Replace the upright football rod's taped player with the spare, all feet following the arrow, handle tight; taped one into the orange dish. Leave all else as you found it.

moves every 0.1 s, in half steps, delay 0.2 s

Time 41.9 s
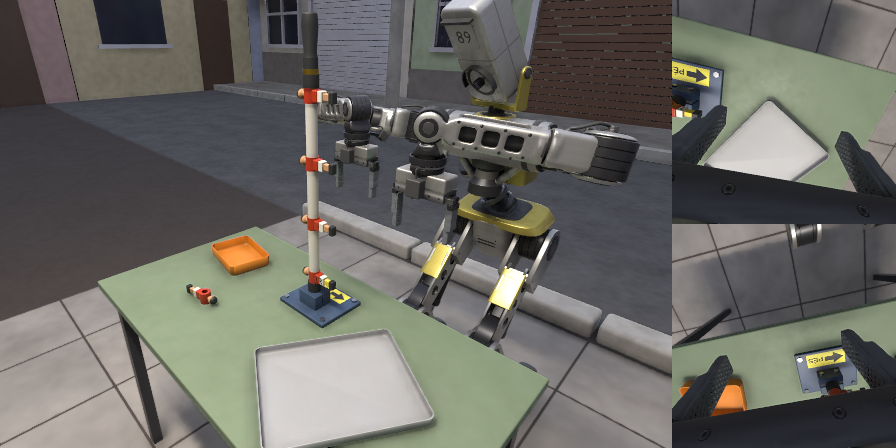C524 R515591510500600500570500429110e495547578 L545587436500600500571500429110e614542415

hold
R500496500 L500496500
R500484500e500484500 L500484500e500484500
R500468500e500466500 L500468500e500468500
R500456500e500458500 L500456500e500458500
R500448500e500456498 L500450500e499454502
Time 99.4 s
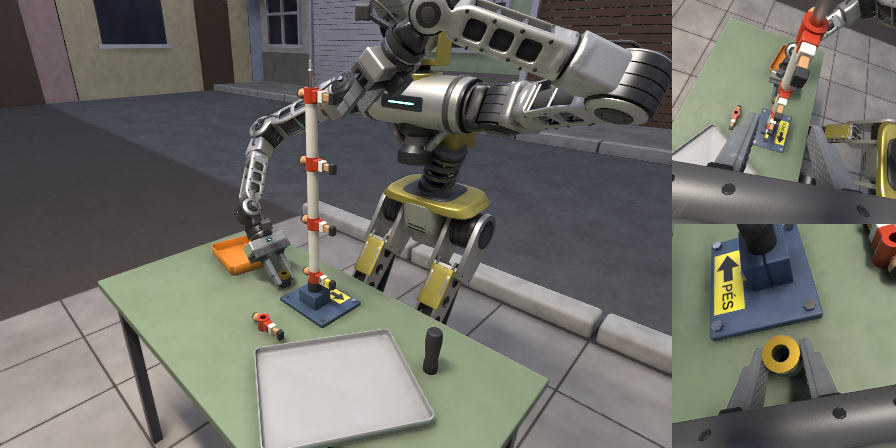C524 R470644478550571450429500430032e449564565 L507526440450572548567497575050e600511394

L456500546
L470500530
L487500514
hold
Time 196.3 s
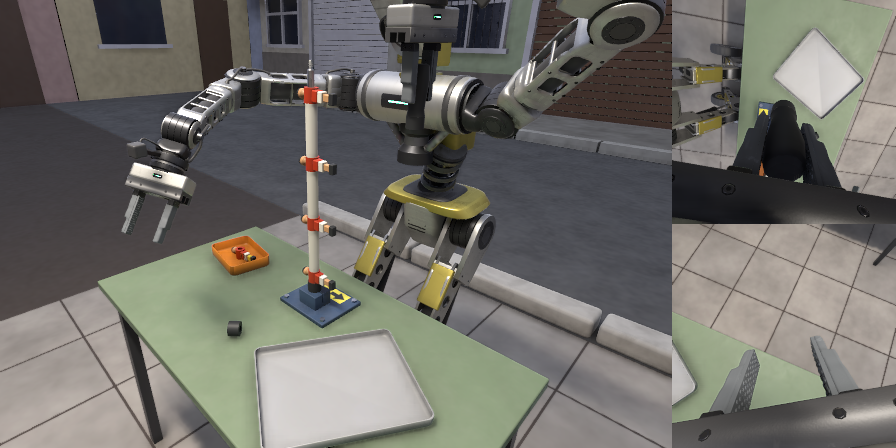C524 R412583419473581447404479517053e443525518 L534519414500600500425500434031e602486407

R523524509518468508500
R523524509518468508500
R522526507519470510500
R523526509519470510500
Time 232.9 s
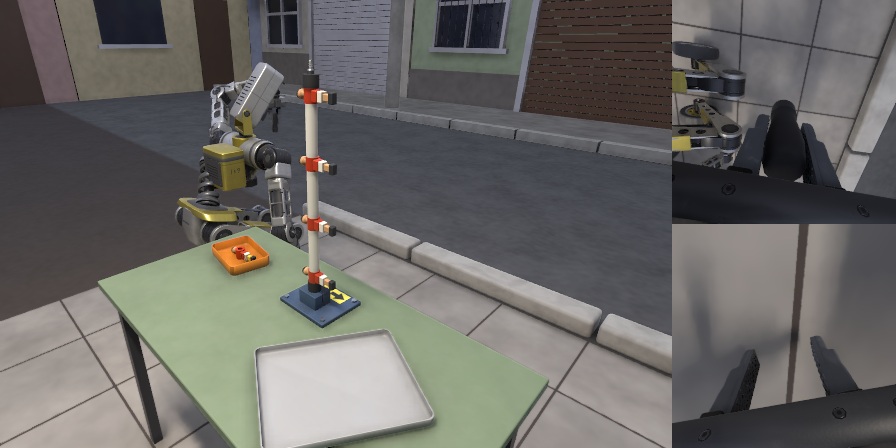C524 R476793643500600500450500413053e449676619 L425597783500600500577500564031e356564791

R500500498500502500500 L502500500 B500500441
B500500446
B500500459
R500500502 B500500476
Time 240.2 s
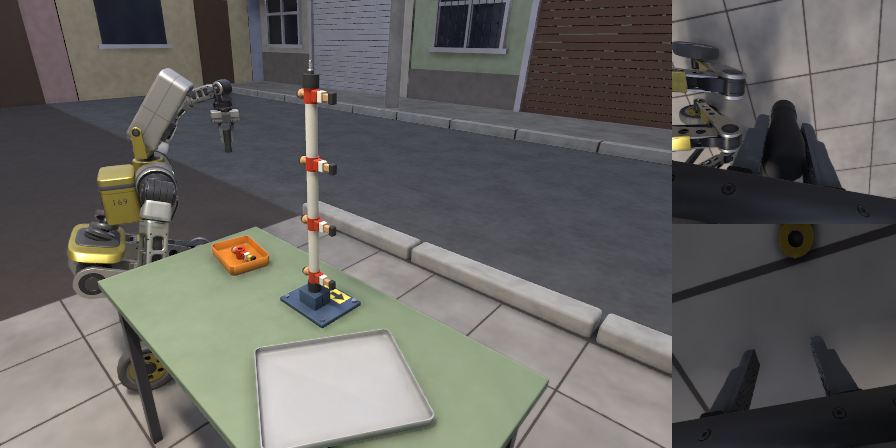C524 R392793529500600500426500433053e359676516 L388597679500600500593500537031e326564708

R512496464492498492500
R517496453489498488500
R518496448487498489500
R520494446486500487500
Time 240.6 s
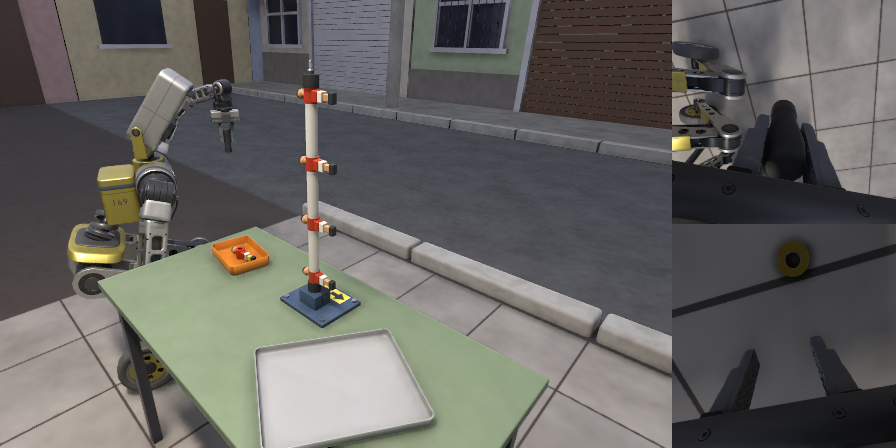C524 R394793524504600496426500433053e359675515 L388597679500600500593500537031e325564708

R520494446486500487500
R517496453487498491500
R514496464490498492500
R507496480
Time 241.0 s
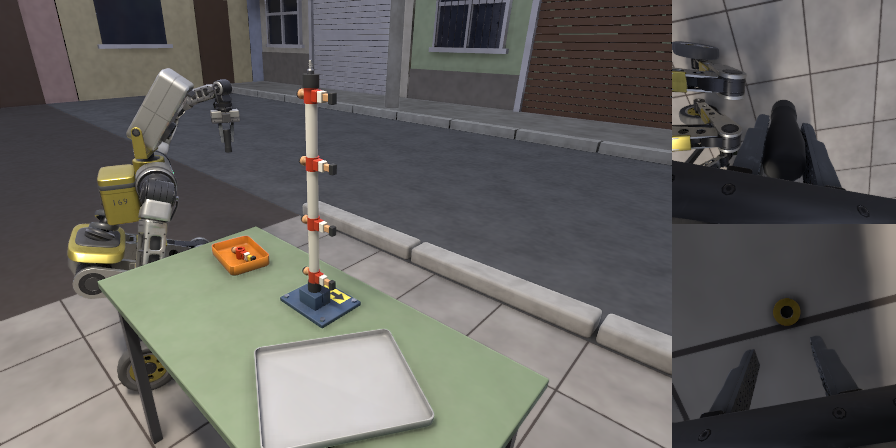C524 R399792513513598486426500432053e358674513 L388597679500600500593500537031e326564708

R501500494498500499500
hold
hold
R503512497500500500493
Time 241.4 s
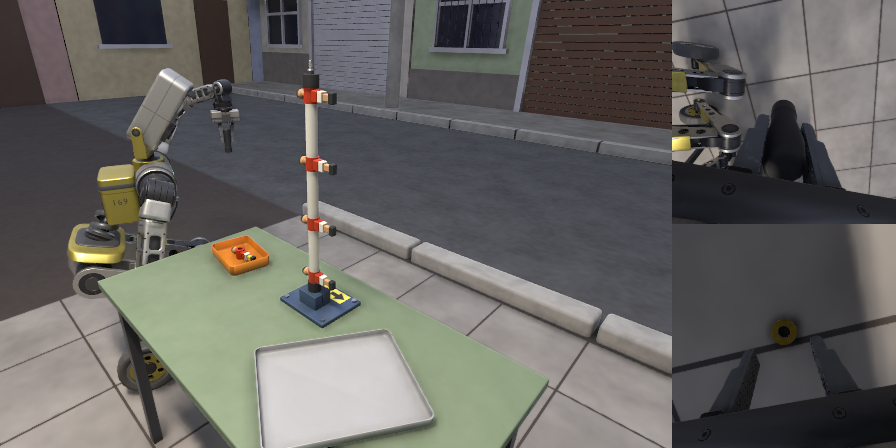C524 R400791509516597482427500432053e358674513 L388597679500600500593500537031e326564708

R508528492
R510536491
R508536492
R507528494
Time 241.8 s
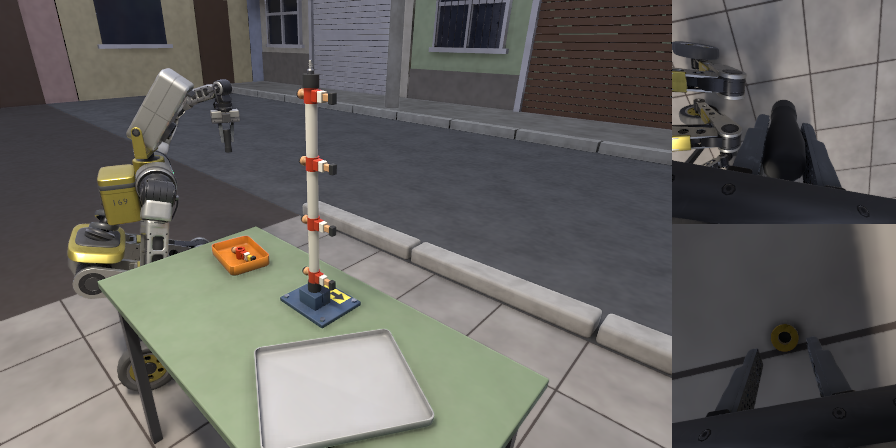C524 R401795508516597482427500432046e361676516 L388597679500600500593500537031e326564708

R502522500
R494520508503500503500
R500512500502500500500e554506551
R508502490497502497500
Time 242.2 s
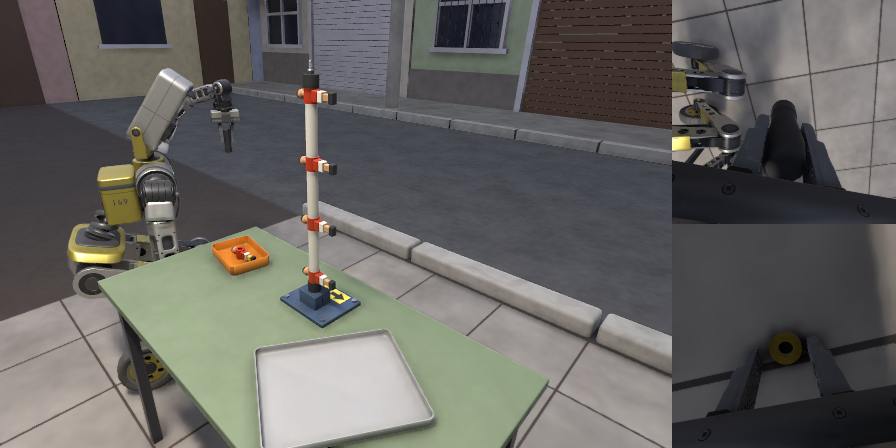C524 R402801507516597483427500432046e371679525 L388597679500600500593500537031e326564708

R507498488497502497479
R508498490498500499500
R507500494498500499500
R498500500
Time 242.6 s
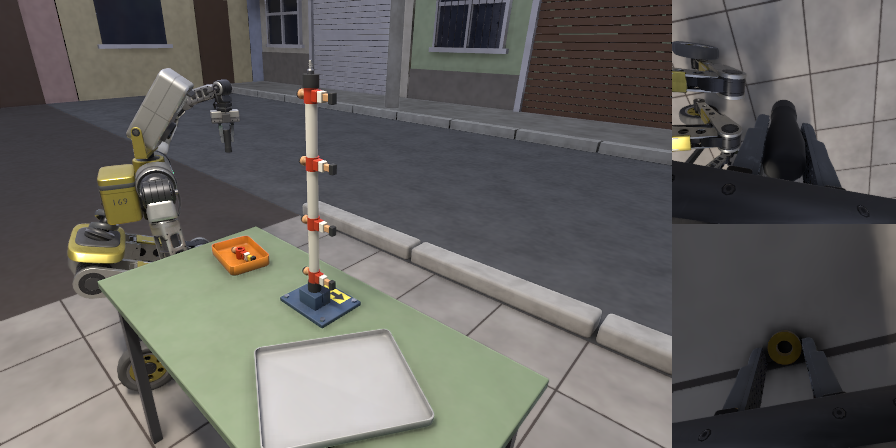C524 R402802507516597483427500432030e378680531 L388597679500600500593500537031e325564708

hold
hold
hold
hold
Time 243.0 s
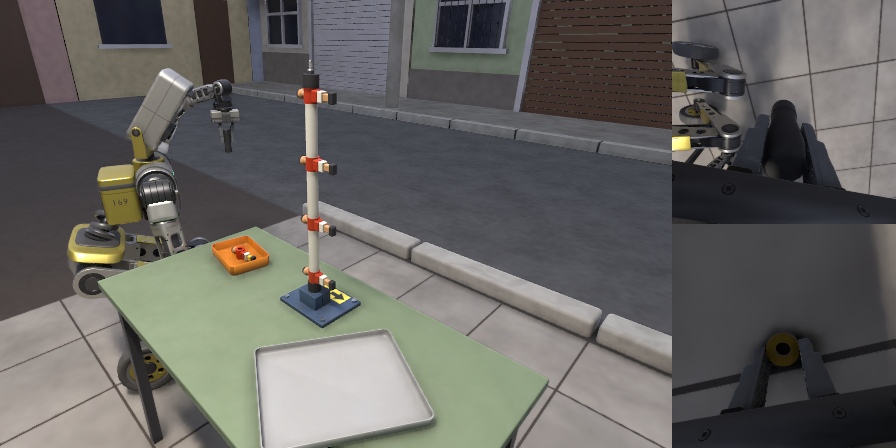C524 R402802506517597482427500432030e379680532 L388597679500600500593500537031e326564708

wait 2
R500500500
R499500502
R493500506502500501500e480498478
R495496505e459496457
R498492509502500501500e454494454
R496488517503500503500
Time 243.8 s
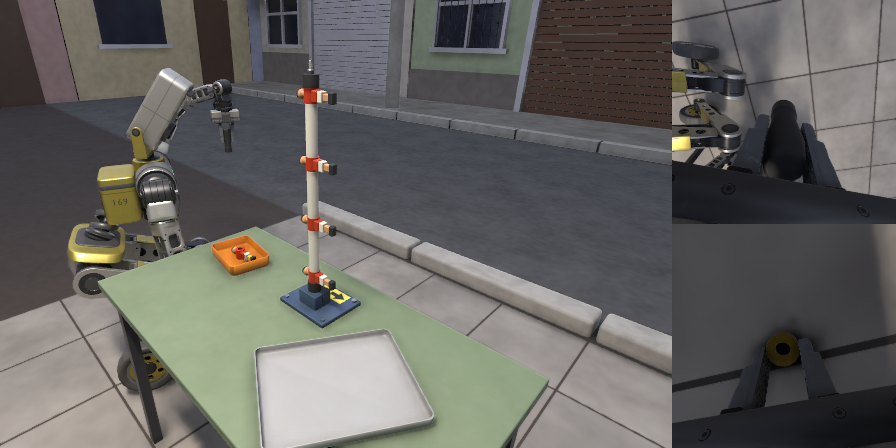C524 R401802508516597483427500432030e377680531 L388597679500600500593500537031e326564708

R485492532508502506500
R481494542510502508500
R481494548511500510500
R479494548511500512500
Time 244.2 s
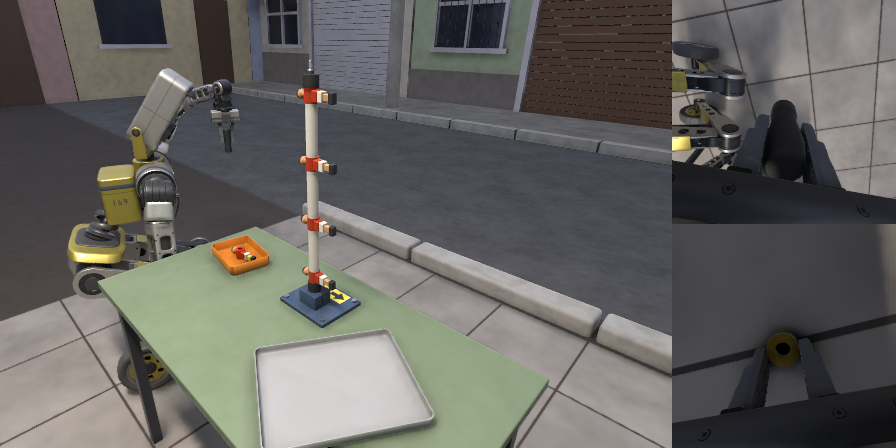C524 R400800513512598487426500432030e369679522 L388597679500600500593500537031e326564708

R478494546511502512500
R480494546511502510500
R483494541510502508500
R486496534510500506500
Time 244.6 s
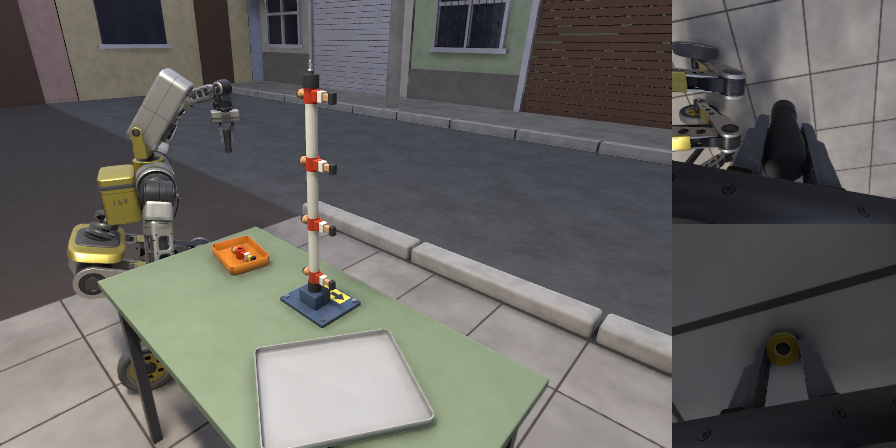C524 R395799523504600495426500433030e366678520 L388597679500600500593500537031e326564708

R491498521505500505500
hold
hold
hold
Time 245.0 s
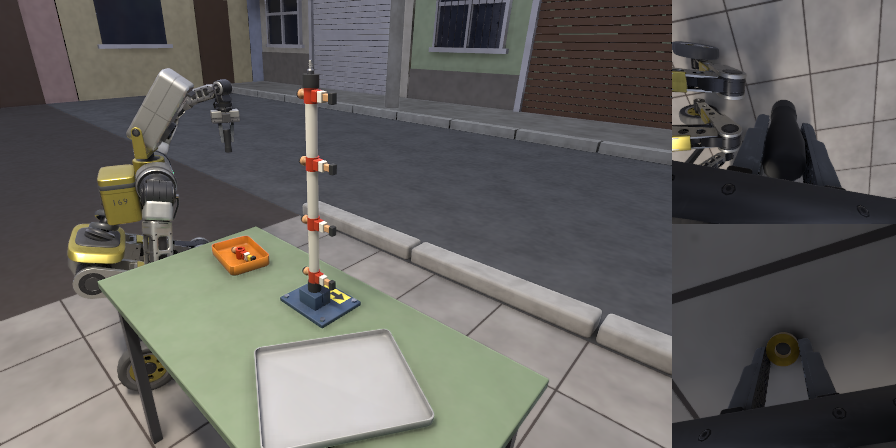C524 R392798529500600500425500433030e365677519 L388597679500600500593500537031e326564708

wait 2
Re513496493
hold
Re511496493
hold
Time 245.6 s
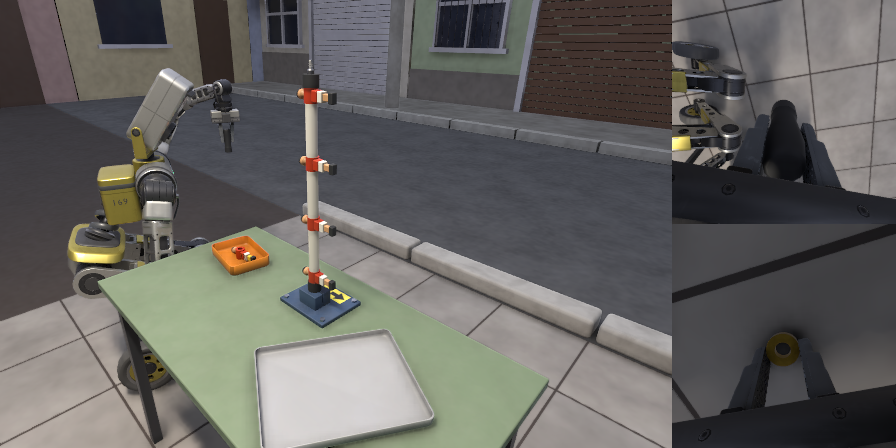C524 R393798529500600500425500433030e366677519 L388597679500600500593500537031e326564708

hold
hold
B495500500
B484500500
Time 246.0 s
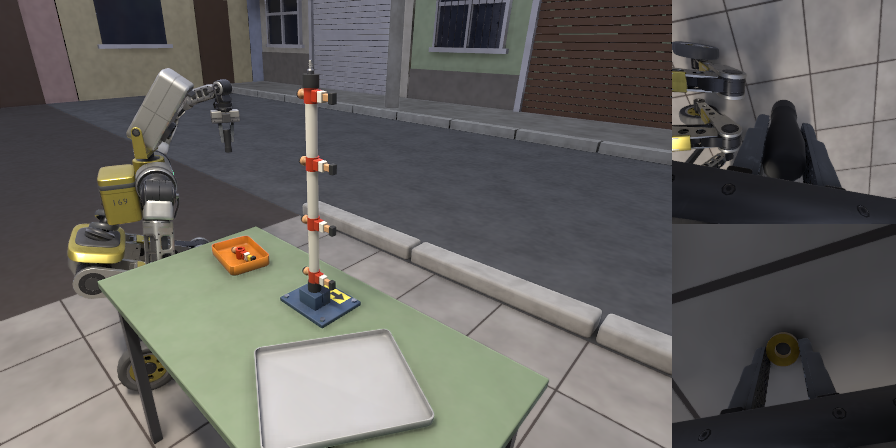C524 R393798529500600500425500433030e367677518 L388597679500600500593500537031e326564708

B468500500
B456500500
B450500500
B451500500
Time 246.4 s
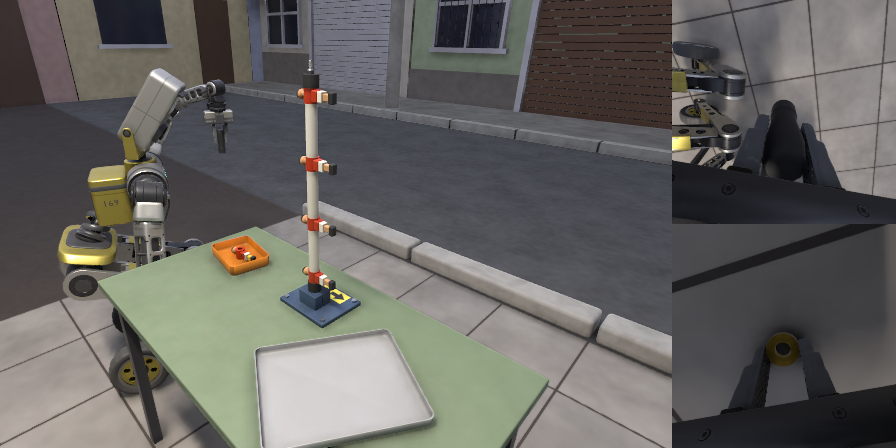C524 R384798525500600500425500433030e361677515 L379597675500600500593500537031e319564705

B459500500
B473500499
B489500500
B499500506
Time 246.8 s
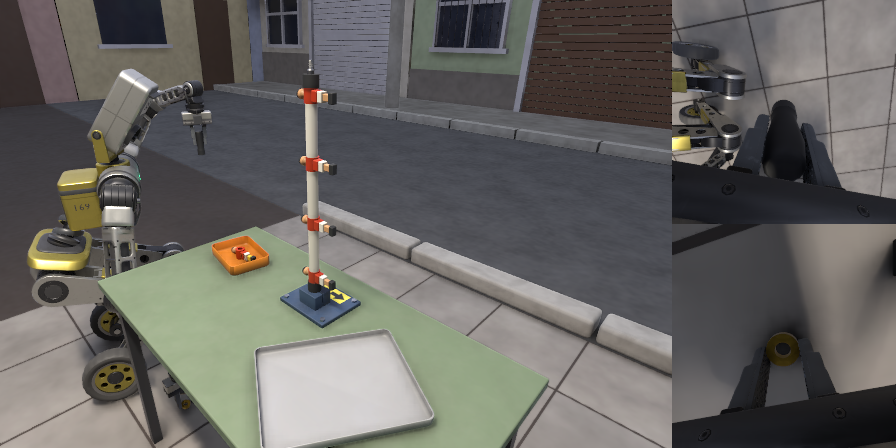C524 R366798517500600500425500433030e342677506 L361597666500600500593500537031e300564696

B502500517
B501500530
R502500501 L498500500 B500500541
B500500551
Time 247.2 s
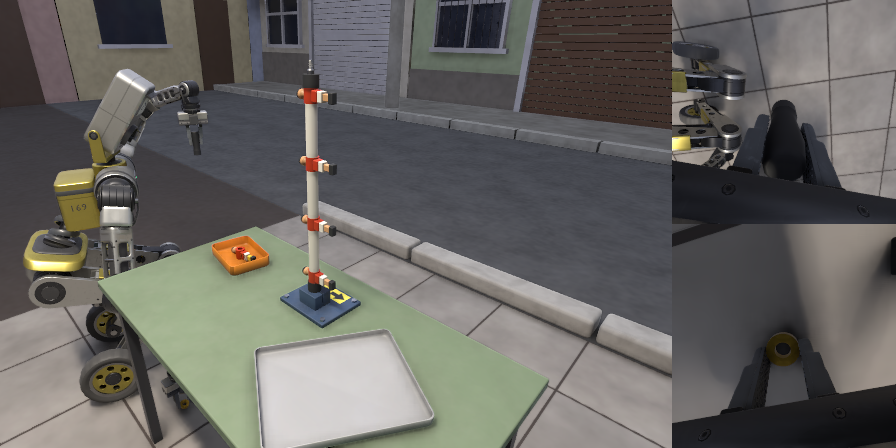C524 R367798519500600500428500431030e341677506 L357597668500600500592500540031e295564695

B500500559
B500500566
B500500571
L498500500 B500500575
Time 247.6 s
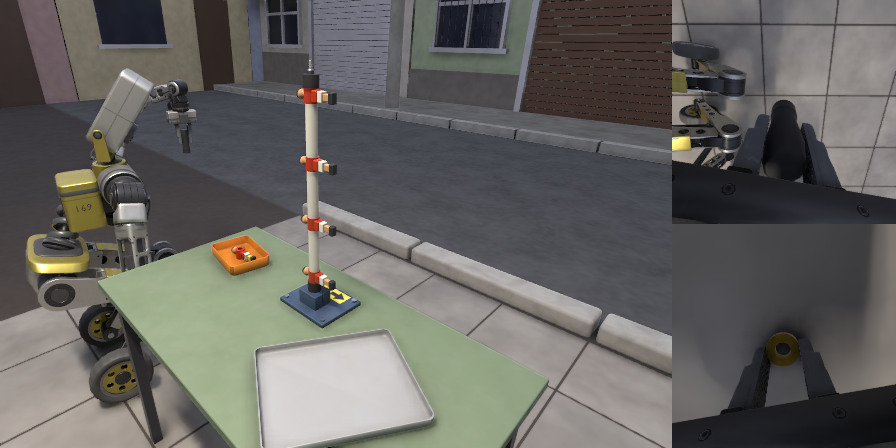C524 R377798530500600500440500420030e352677513 L342597676500600500584500555031e278564693

B499500576
B499500574
B500500571
B501500566
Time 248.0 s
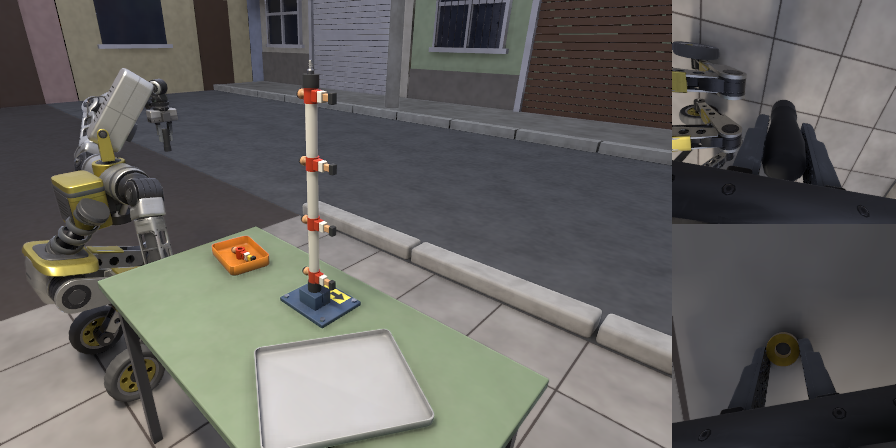C524 R386798549500600500460500408030e366677526 L318597682500600500569500572031e253564685

B500500560
B500500551
B500500541
L502500501 B500500530
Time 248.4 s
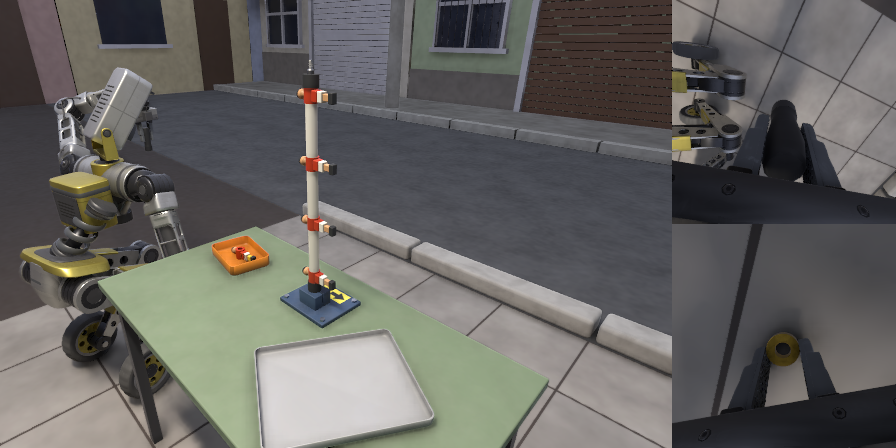C524 R390798566500600500479500402030e376677541 L298597684500600500554500584031e232564673

B500500518
hold
R500498498 L502500500 B503500498
B509500494
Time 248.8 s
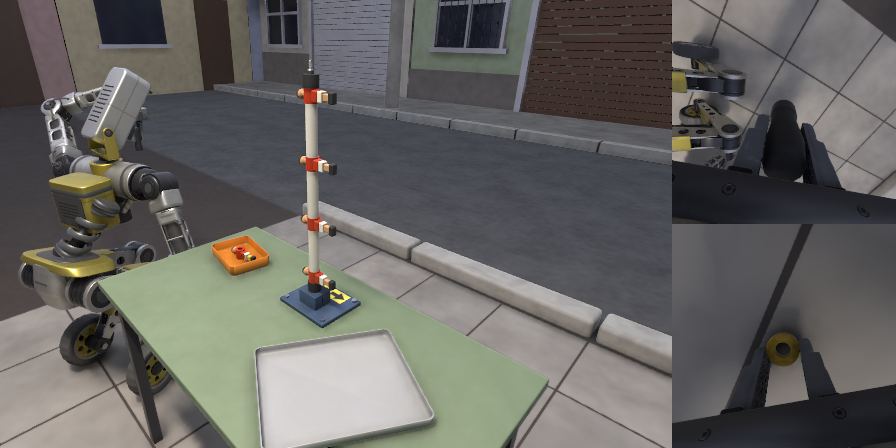C524 R391798573500600500487500401030e379677548 L290597683500600500547500588031e224564666

B515500491
B521500487
B527500484
B532499481
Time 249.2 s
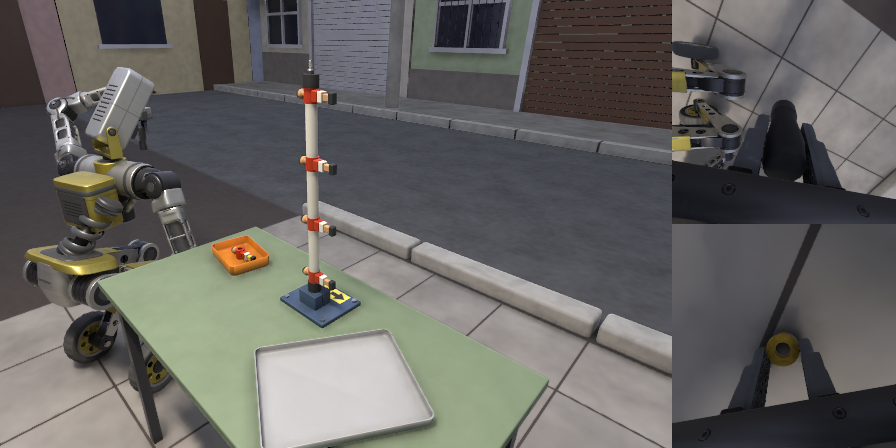C524 R393798575500600500485500401030e380677549 L294597687500600500548500588031e227564670

B537499477
B542499474
L500500502 B547499471
B551499468
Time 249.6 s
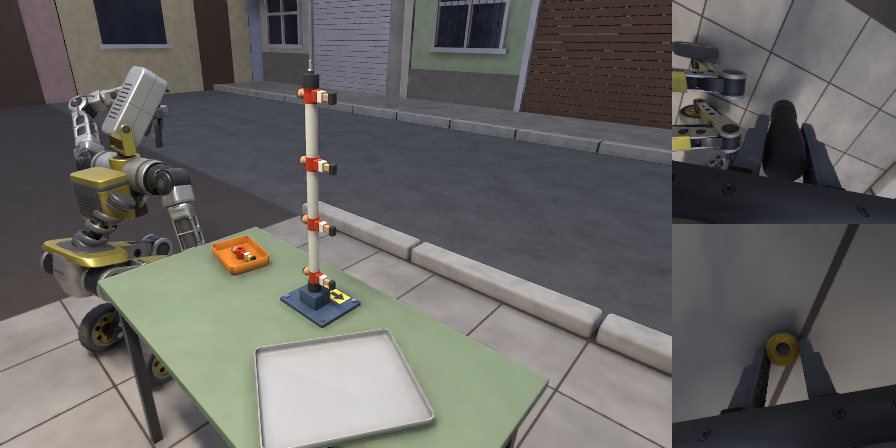C524 R399798583500600500478500402030e384677557 L308597701500600500554500584031e238564686

L502500500 B555498466
R500500498 B559498464
B562498462
B565498460
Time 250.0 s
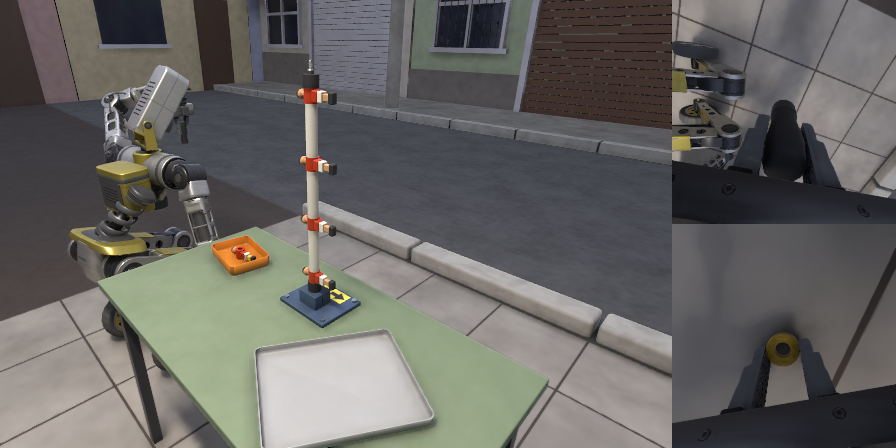C524 R410798594500600500468500405030e392677569 L331597721500600500562500578031e259564712

B567497458
B569497457
B571497456
B572497455
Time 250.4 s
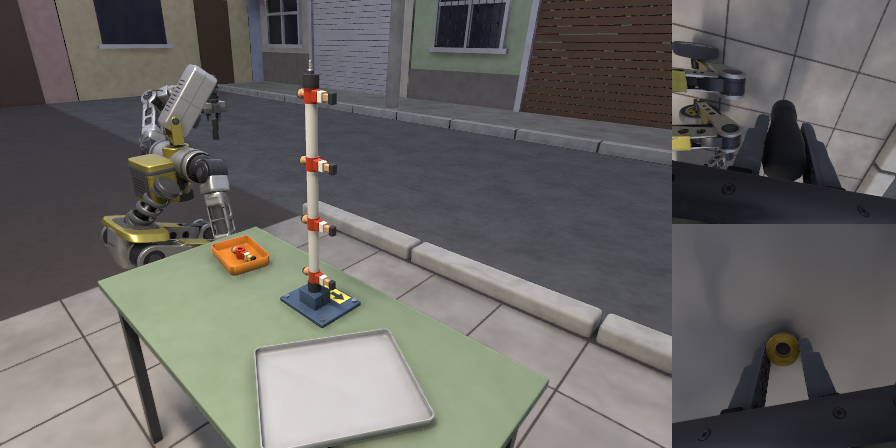C524 R424798605500600500457500410030e403677583 L363597742500600500572500570031e290564741

B572497455
B572497456
B572497456
B571497456
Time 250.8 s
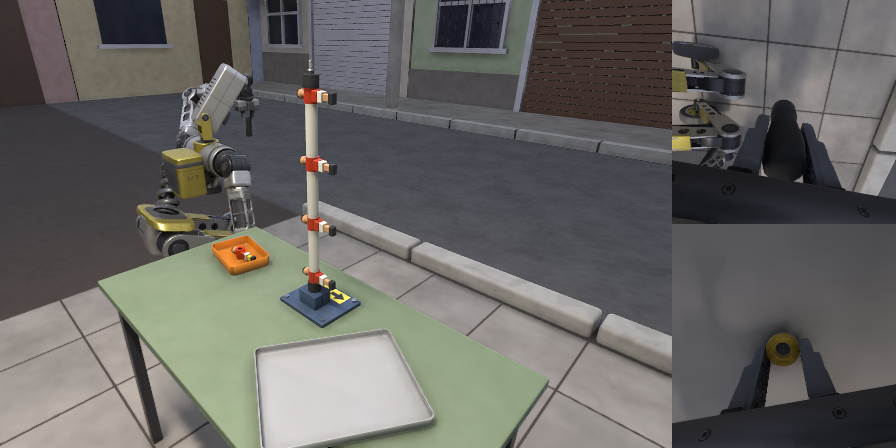C524 R442798616500600500445500417030e418677597 L400597760500600500581500559031e327564769

B569497457
B567497458
B565498459
B563498461
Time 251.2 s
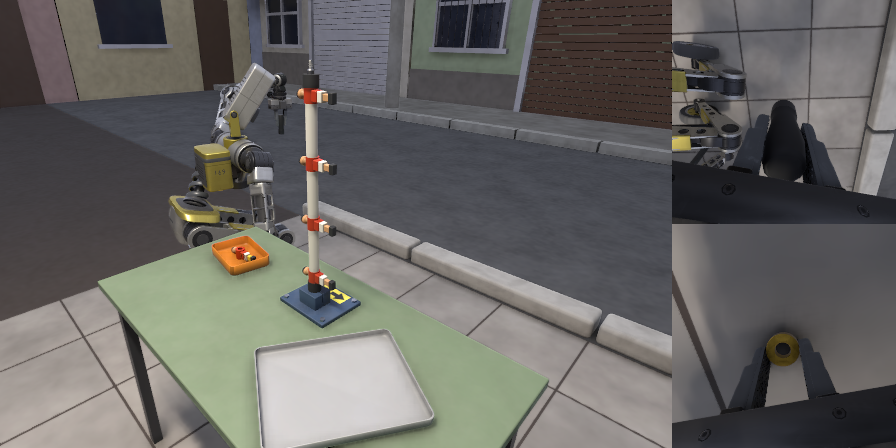C524 R458798624500600500435500424030e435677609 L433597771500600500587500549031e368564792

B559498464
B556498466
B552499468
B547499470
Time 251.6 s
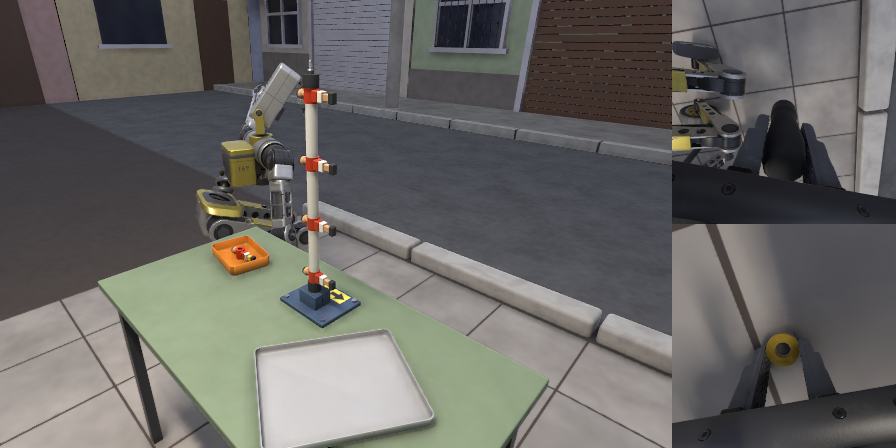C524 R478798629500600500426500433030e450677617 L472597779500600500593500537031e406564807

B542499473
B538499477
B533499480
B527499483
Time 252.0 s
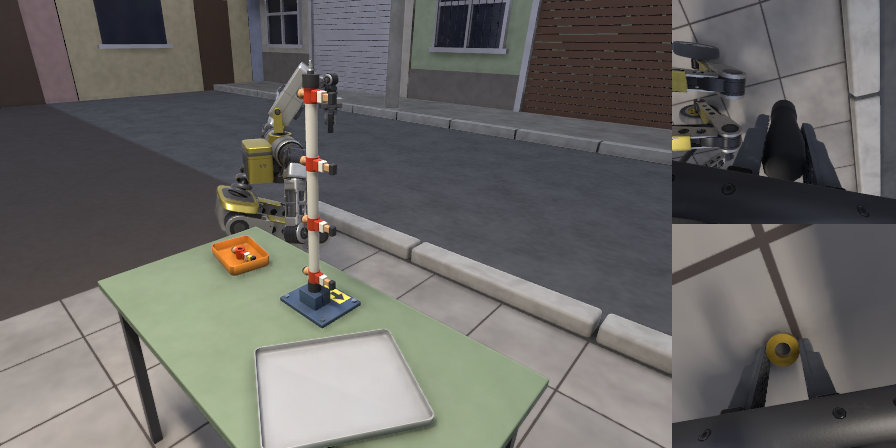C524 R490798632500600500420500440030e463677622 L499597781500600500596500529031e436564815

R502500501 L498500500 B521500487
B515500491
B510500494
L500498500
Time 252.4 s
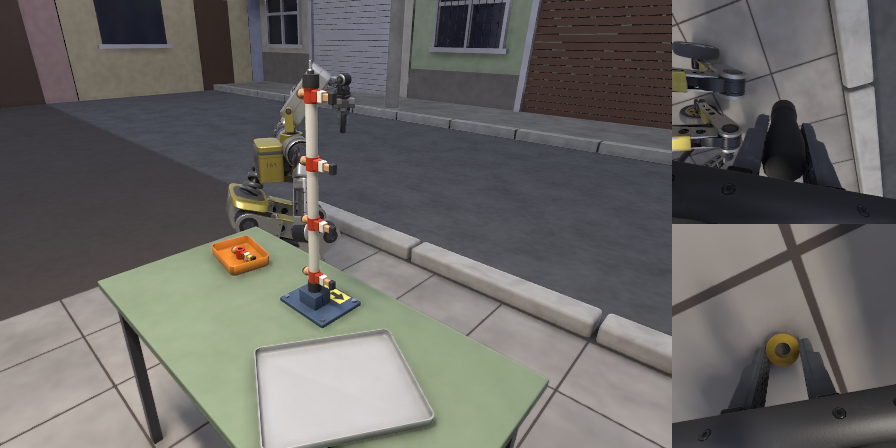C524 R498798633500600500417500444030e470677625 L513597782500600500597500524031e454564819

R500500500
hold
hold
R500500500
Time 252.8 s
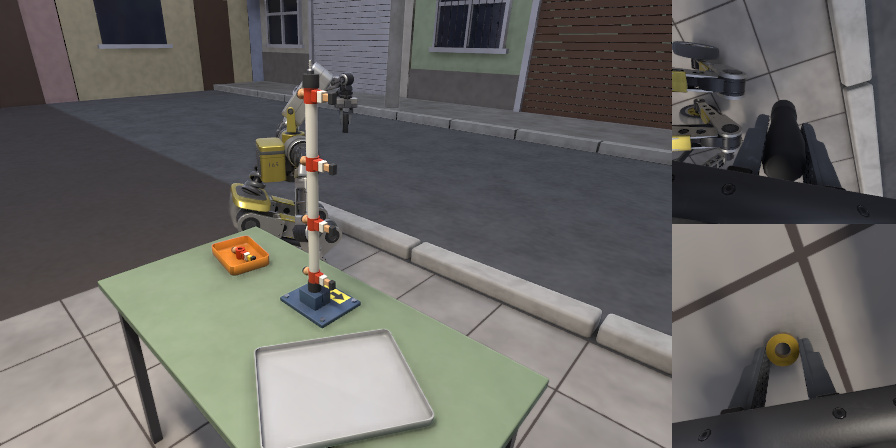C524 R499798633500600500417500445030e472677625 L515597782500600500597500524031e458564819

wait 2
R500498500 L500498500
R500494500 L500494500
R500488498e500488500 L500488500e500488500
R500482498e503480505 L500482500e500478502
R500476502e503474505 L500476500e500474502
R500470502e500470502 L500470500e500470500
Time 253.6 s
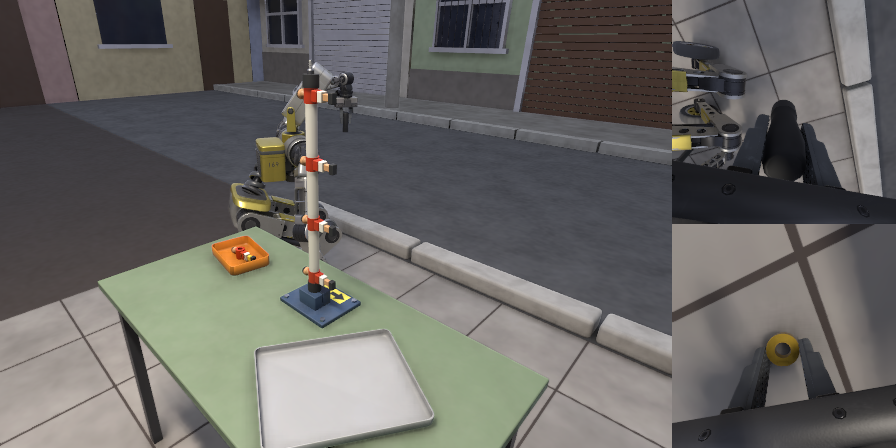C524 R499797633500600500417500445030e472676625 L515595782500600500597500524031e458563819

R500462500e500464500 L500464500e500464500
R500458500e499458496 L500458500e500458500
R500452500e496456491 L500452500e500456498
R498450500e491454490 L500450500e500456498
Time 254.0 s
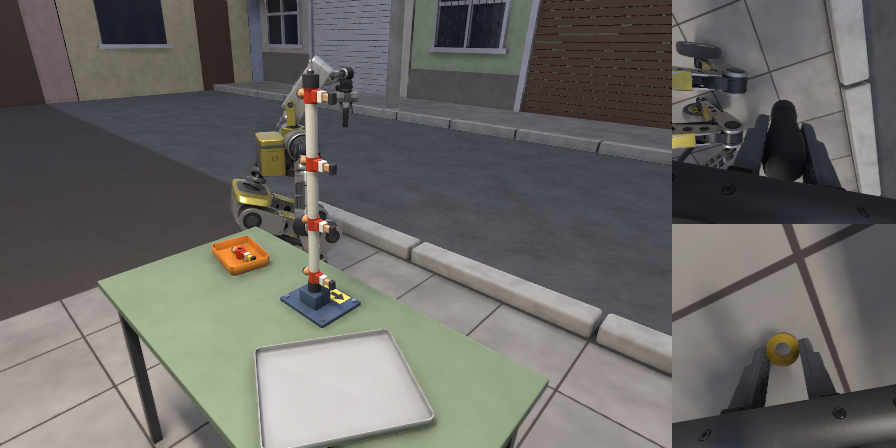C524 R499790633500600500417500445030e472669625 L515589782500600500597500524031e458556819

R500454498e495456495 L500454500e500458498
R500460500e500460500 L500460500e500460500
R500458500e500460498 L500460500e500460500
R502458500e500458498 L500460500e500460500
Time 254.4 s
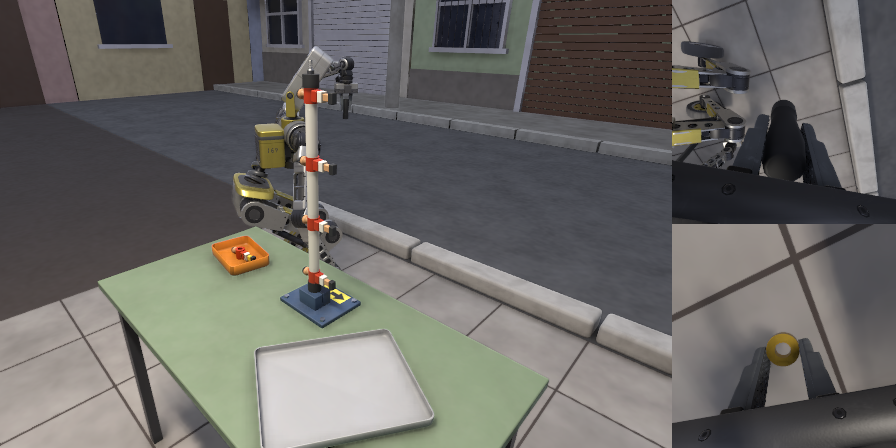C524 R499779633500600500417500444030e471659623 L515578782500600500597500524031e458547819

R500462500e502460501 L500462500e500460500
R500462500e502460501 L500462500e500460500
R500458500e500460500 L500458500e500460500
R500460500e500460502 L500460500e500460500
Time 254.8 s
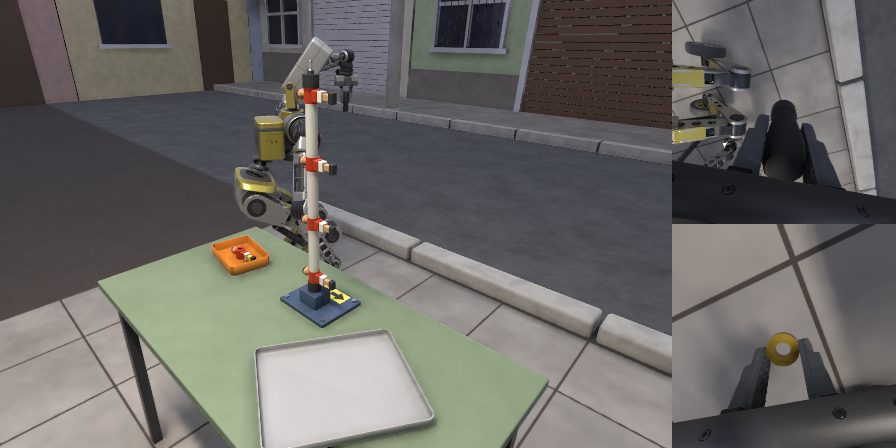C524 R499771633500600500417500445030e471650623 L515570782500600500597500524031e458538819

R500460500e500460500 L500460500e500460500
R500460502e500460500 L500460500e500460500
R500460500e500460502 L500460500e500460500
R500458500e500458500 L500458500e500458500
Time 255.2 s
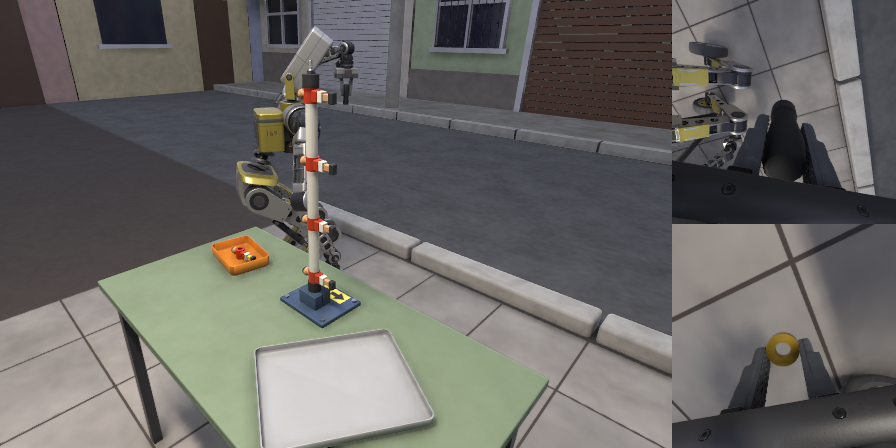C524 R499761633500600500417500445030e471641623 L515560782500600500597500524031e458529819

R500458500e500458500 L500458500e500458500
R500458498e500458498 L500456500e500458500
R500458500e500460500 L500458500e500460500
R500460500e500460502 L500460500e500460500
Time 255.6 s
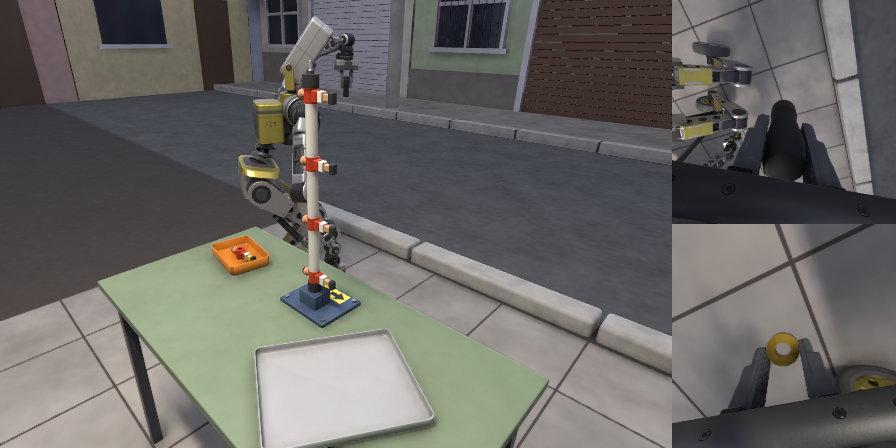C524 R499752633500600500417500445030e471632623 L515551782500600500597500524031e458519819

R500462500e500460502 L500462500e498460500
R500462500e502462501 L500462500e498460500
R500458500e500458498 L500458500e500460500
R500458500e500458500 L500460500e500460500
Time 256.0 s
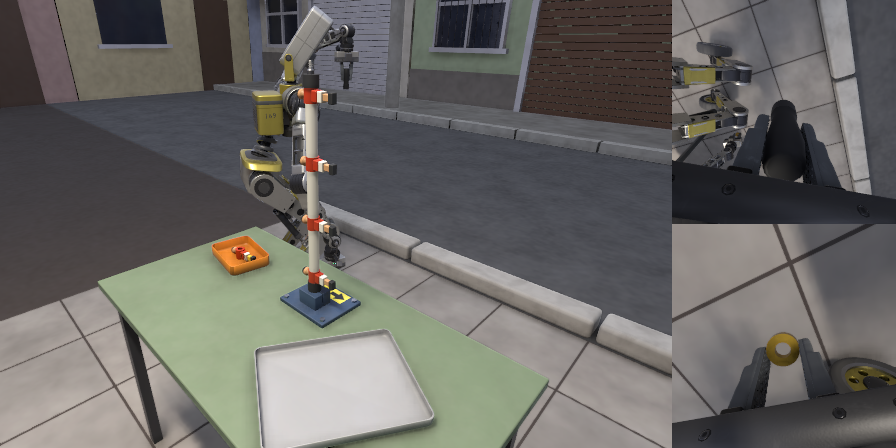C524 R499743633500600500417500445030e471623623 L515542782500600500597500524031e458510819

R500458500e500458500 L500458500e500458500
R500460502e500460502 L500460500e500460500
R500458500e500460500 L500460500e500460500
R500458500e500458498 L500458500e500458500
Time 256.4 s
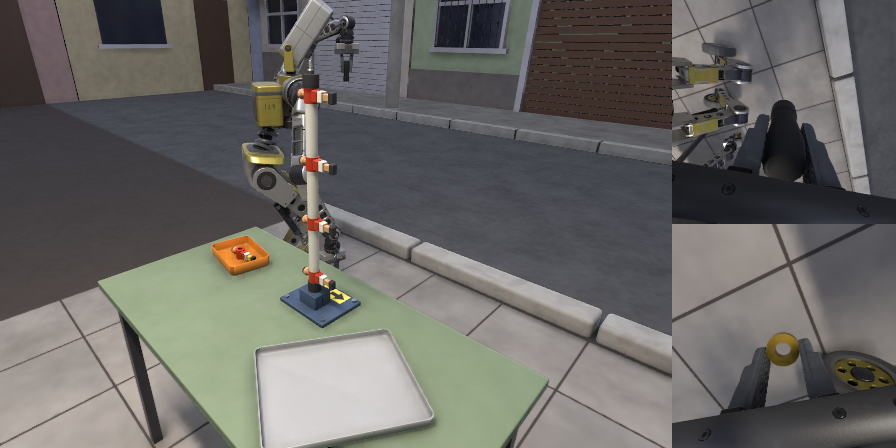C524 R499734633500600500417500445030e471613623 L515533782500600500597500524031e458501819

R500458500e500458498 L500458500e500458500
R500458500e500460500 L500458500e500460500
R500460498e500460502 L500460500e500460500
R500458500e500460500 L500458500e500458500
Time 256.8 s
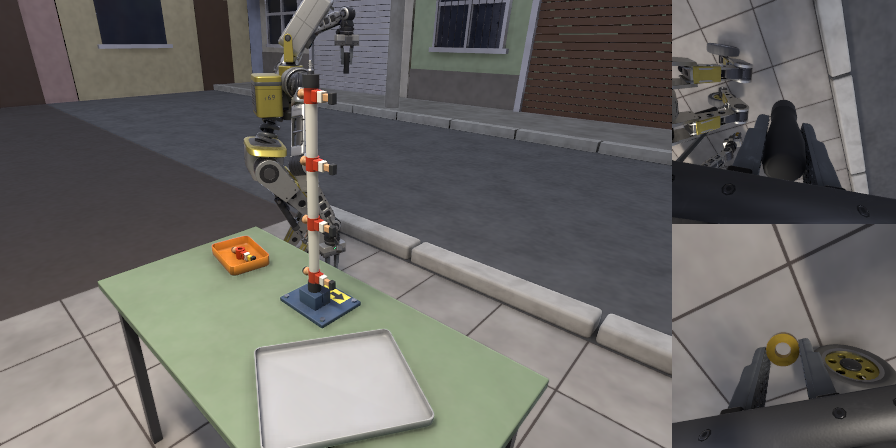C524 R499726633500600500417500445030e471604623 L515525782500600500597500524031e458492819

R502460501e502460501 L500460500e498460500
R500462500e502460501 L498462500e498460500
R500460500e500460500 L500460500e500460500
R500458500e498460499 L500458500e500460500
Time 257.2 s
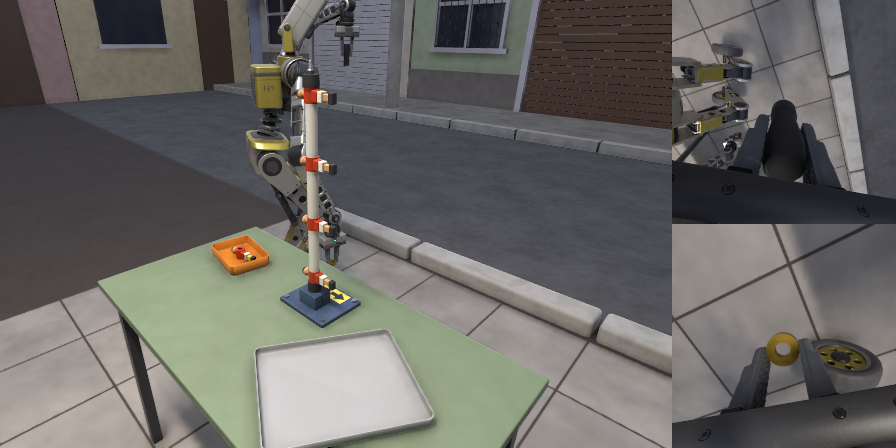C524 R499716633500600500417500445030e471595623 L515515782500600500597500524031e458483819

R500460500e500460500 L500462500e500460500
R500462500e500460502 L500462500e500460500
R500464500e503462503 L500462500e500462500
R500468500e506464507 L500466500e500464502
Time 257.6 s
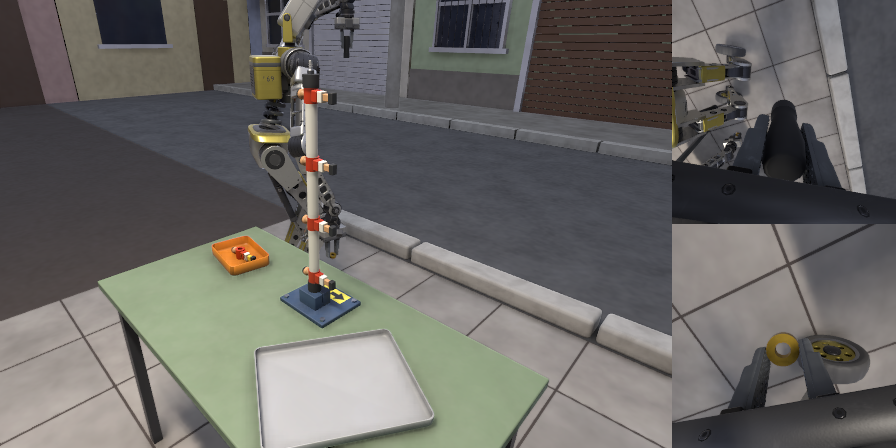C524 R499707633500600500417500444030e471586623 L515506782500600500597500524031e458474819

R500474500e507468513 L500474500e499468504
R500480500e504478507 L500482500e499476502
R500486500e500486502 L500488500e498486500
L500492500
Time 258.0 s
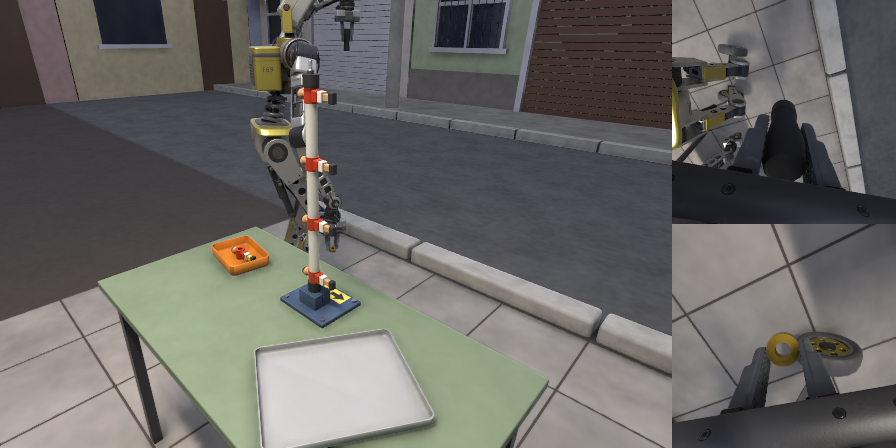C524 R499700633500600500417500444030e472579625 L515499782500600500597500524031e458466819

hold
hold
hold
R521490509503498497500
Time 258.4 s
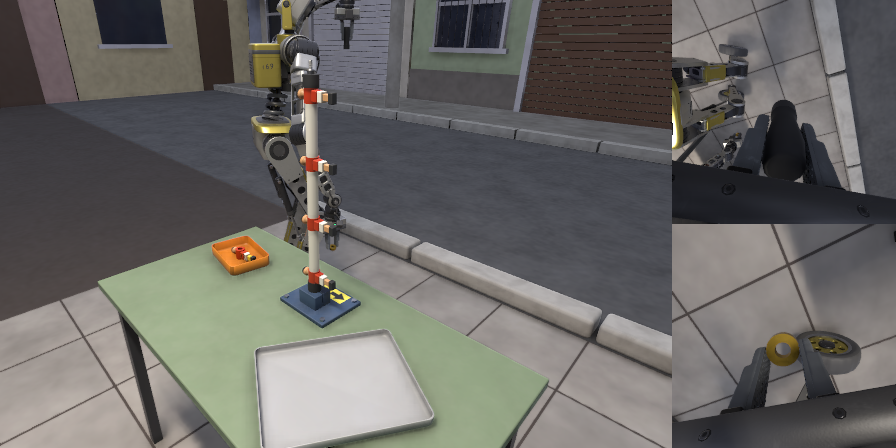C524 R499698633500600500417500445030e472577626 L515497782500600500597500524031e458464820

R546482522505498495500
R570474534508498492500
R587466545512496489500
R592462548512494489500
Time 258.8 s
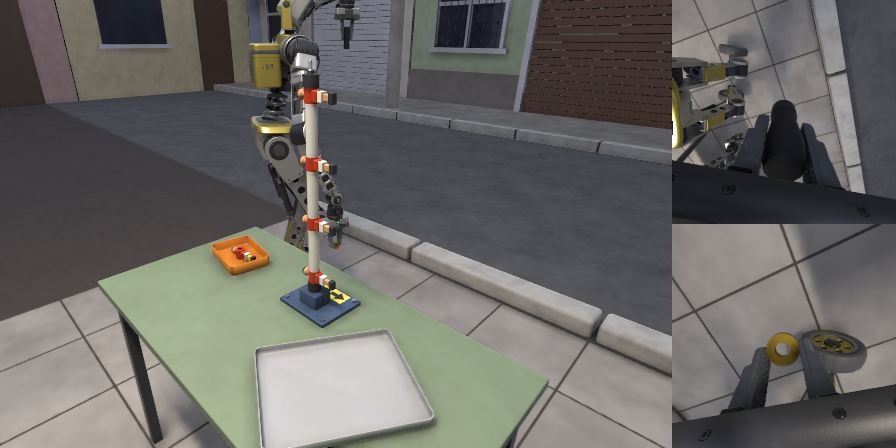C524 R504696635502600502417502444030e473576625 L515497782500600500597500524031e458464819

R590458550512494489500
R587454553512494489500
R585450553514494488500
R582448556514494488500
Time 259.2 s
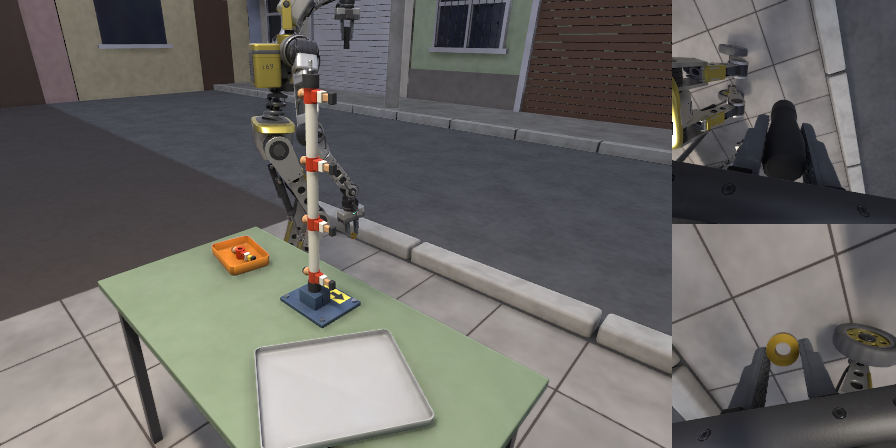C524 R523688645510599511420514441030e479575623 L515497782500600500597500524031e458464819

R578444557512494491500
R574440558512494491500
R572438559514494490500e524498504
R566434560514492490500e522498507
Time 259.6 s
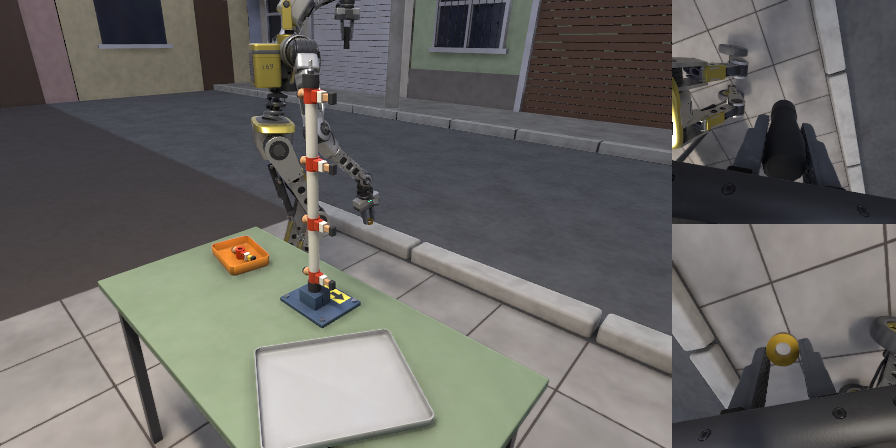C524 R541677658517596521425526440030e486574622 L515497782500600500597500524031e458464819

R562430561513492493500
R558428562513490493500
R554426563515490492500
R548422562513490493500
